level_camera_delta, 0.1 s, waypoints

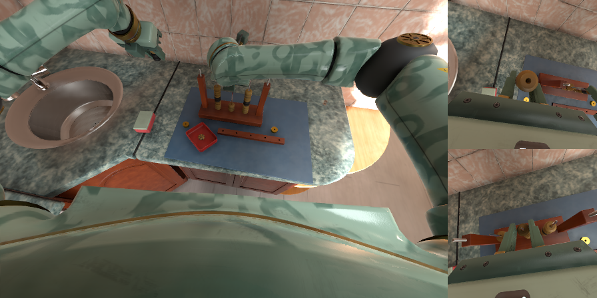R 33 367 447, 12 75 65, 98 0 -19, 26. L -215 296 480, 10 84 54, 98 1 -18, 26. Base. Camera 559, 0 90 44, 100 0 0

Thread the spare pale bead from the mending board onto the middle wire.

R500529500500500500494 L500500501500499500494 B500500500
